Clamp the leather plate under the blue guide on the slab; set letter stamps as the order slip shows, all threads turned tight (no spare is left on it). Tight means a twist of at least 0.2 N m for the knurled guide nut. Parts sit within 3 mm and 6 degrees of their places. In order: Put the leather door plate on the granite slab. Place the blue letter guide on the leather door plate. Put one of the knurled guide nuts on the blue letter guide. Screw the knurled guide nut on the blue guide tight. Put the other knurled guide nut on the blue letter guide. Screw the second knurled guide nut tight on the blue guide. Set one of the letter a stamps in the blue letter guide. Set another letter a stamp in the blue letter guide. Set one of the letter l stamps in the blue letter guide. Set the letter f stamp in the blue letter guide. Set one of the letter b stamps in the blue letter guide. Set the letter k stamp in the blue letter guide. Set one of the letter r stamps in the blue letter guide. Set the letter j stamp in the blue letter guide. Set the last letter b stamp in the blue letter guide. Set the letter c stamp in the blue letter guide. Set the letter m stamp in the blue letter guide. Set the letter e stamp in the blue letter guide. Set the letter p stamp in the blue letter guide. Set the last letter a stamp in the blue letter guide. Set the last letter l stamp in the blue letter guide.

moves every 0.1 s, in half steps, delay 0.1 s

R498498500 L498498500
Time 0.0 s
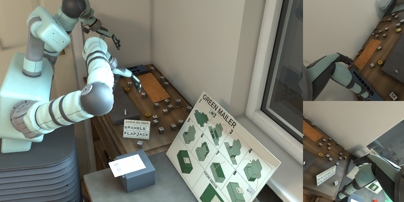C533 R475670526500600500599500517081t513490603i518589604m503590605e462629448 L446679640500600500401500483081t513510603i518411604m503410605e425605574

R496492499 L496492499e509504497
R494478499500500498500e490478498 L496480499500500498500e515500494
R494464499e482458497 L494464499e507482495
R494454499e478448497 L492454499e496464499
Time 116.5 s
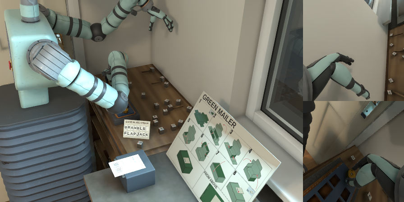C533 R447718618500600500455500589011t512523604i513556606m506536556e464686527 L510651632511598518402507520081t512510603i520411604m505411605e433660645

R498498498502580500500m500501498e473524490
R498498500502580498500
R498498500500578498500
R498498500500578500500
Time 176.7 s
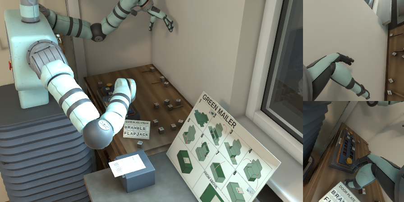C533 R475710544500600501510499600030t513518605i520560605m505561606e458661450 L510651632511598519402507520081t512510603i520411604m505411605e433660645

R542524403498526500500
R536546415498522498500
R529548434498518498500
R519538454498512498500
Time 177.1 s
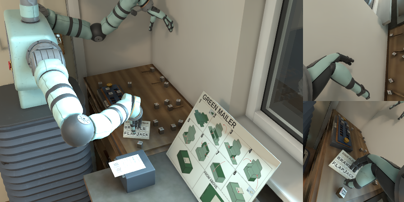C533 R485716522500600500529500596030t513518605i520560605m505561606e448649438 L510651632511598519402507520081t512510603i520411604m505411605e433660645

R510520475498506498500
hold
hold
R495496503500500500500
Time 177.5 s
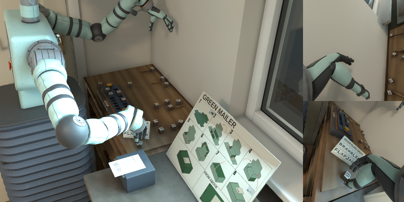C533 R489722516501600500534500594030t513518605i520560605m505561606e445649437 L510651632511598519402507520081t512510603i520411604m505411605e433660645

hold
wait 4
R498496502
R497496504
hold
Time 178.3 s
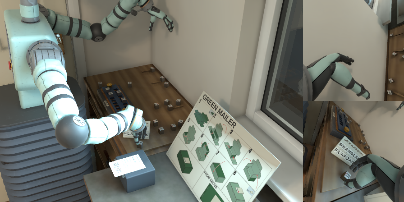C533 R488721516501600500534500594030t513518605i520560605m505561606e445649437 L510651632511598519402507520081t512510603i520411604m505411605e433660645

hold
R498506502t500502500i500498500m500497500
R498514502500500502500t500505500i500494500m500494500
R498516502t500505500
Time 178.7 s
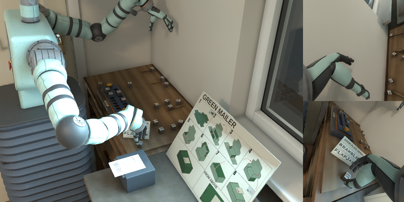C533 R488722516500600500534500594029t513518605i520560605m505561606e445650437 L510651632511598519402507520081t512510603i520411604m505411605e433660645

R498516500t500505500i500494500m500494500
R498508500t500505500i500494500m500494500
R498500502t500504500i500494500m500494500
Rt500501499i500499499m500498499
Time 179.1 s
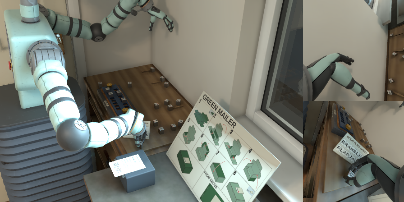C533 R488726516499600500534500594017t513524605i520553606m505554606e445653438 L510651632511598519402507520081t512510603i520411604m505411605e433660645

Rt500508498i499497499m500497498
Rt501514496i499495498m499495497
Rt502518494i499492497m499492496
hold
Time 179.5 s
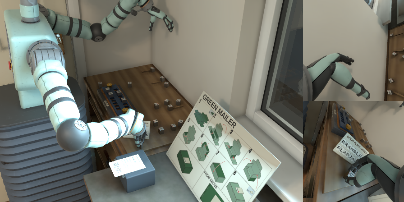C533 R488726516499600500534500594015t513524605i520552606m505552605e445653438 L510651632511598519402507520081t512510603i520411604m505411605e433660645

Ri499491497m500492497
R498492502t501516495
R497474504
R494454509500498500500
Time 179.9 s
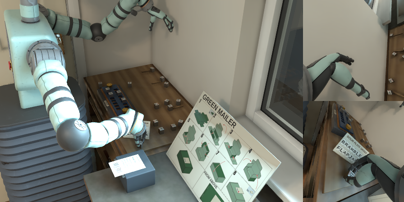C533 R488726516499600500534500594014t513525604i521552605m505552605e445653438 L510651632511598519402507520081t512510603i520411604m505411605e433660645

R487438534500492500500
R478430561500486500500
R471430579500482500500e537514522
R468438588502480500500
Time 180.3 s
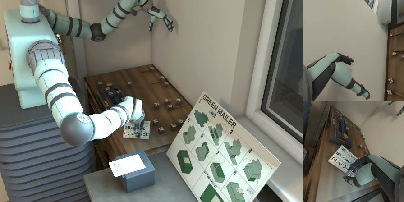C533 R486714524500600499529501596014t513525604i521551605m506552605e449648439 L510651632511598519402507520081t512510603i520411604m505411605e433660645

R464462600502478500500
R463486610500476500500
R460496615500474500500
R459500619502474500500
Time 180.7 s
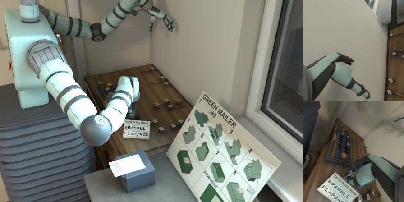C533 R479706545500600499513501599014t513525604i521551605m506552605e461659451 L510651632511598519402507520081t512510603i520411604m505411605e433660645

R457500619502474500500e551564615
R457500619502472500500
R459500619502472500500
R459500619502474500500
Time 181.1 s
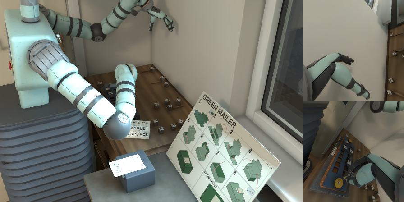C533 R470707571500600500492500600014t513525604i521551605m506552605e473673476 L511652632511598519402507520081t512510603i520411604m505411605e433660645

R459500617502474500500e518520628
R460502615502474500500e506514627
R461508609502476500500t503517495e496508617
R467516594502480498500e486508599
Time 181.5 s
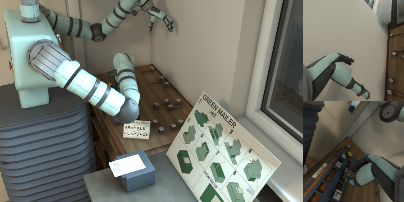C533 R461708597499600499471500596014t513525604i521551605m506552605e477677504 L510652632511598519402507520081t512510603i520411604m505411605e433660645

R478526561502486498500
R489530529502494500500
R497520506
R500504498 L499496496
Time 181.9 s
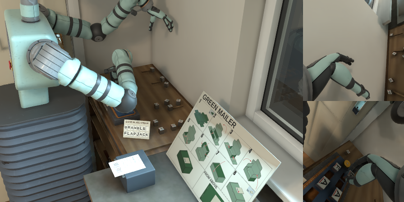C533 R455713612500600499461501592014t514525605i521552605m506552605e474678520 L510652633511598518402507520081t512510603i520411604m505411605e433660645

hold
hold
hold
hold
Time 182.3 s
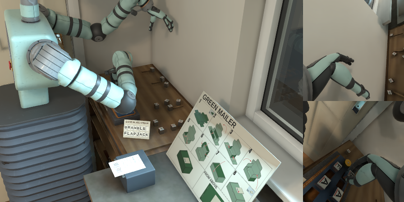C533 R456714612500600500461500592014t514525605i521552605m506552605e474679519 L510651632511598519402507520081t512510603i520411604m505411605e433660645

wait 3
R498498498
R499498496
hold
hold
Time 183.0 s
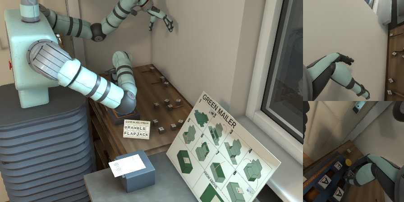C533 R456714611500600500461500592014t514525605i521552605m506552605e474679519 L510651632511598518402507520081t512510603i520411604m505411605e433660645

hold
R498500500
R496504499498500500500
R496506499496502497500
R496506499
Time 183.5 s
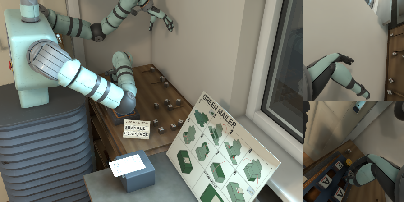C533 R455715611500600499461501592014t514525605i521552605m506552605e474679519 L510651632511598518402507520081t512510603i520411604m505411605e433660645

R496508499
R498496500
R498494498
hold
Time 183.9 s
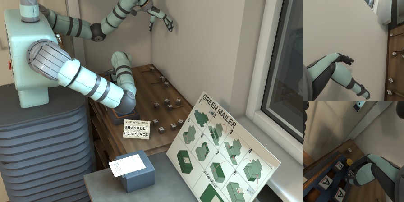C533 R455716611501600498462502592014t514525605i521552605m506552605e474679520 L510651632511598519402507520081t512510603i520411604m505411605e433660645

hold
hold
hold
hold
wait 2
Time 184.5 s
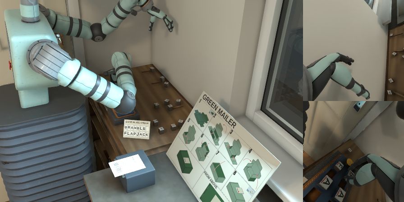C533 R455716611501600498462502592014t514525605i521552605m506552605e474679520 L510651632511598518402507520081t512510603i520411604m505411605e433660645

R498492498
R498486498
hold
hold
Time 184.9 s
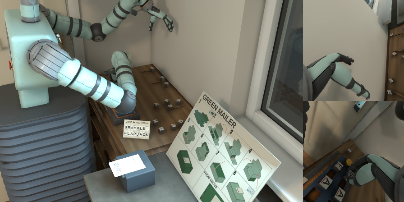C533 R455715611501600498462502592014t514525605i521552605m506552605e474679520 L510651632511598518402507520081t512510603i520411604m505411605e433660645

Rt501517494i498491497
hold
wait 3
R498498500504500501500
R498504500508500503500
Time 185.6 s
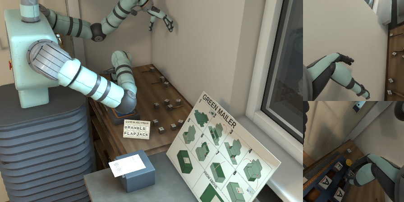C533 R455714611501600498462502592014t513525604i520552605m506552605e474679520 L510651632511598518402507520081t512510603i520411604m505411605e433660645

R500508500508500503500
R498508498
R498508498
R498506500
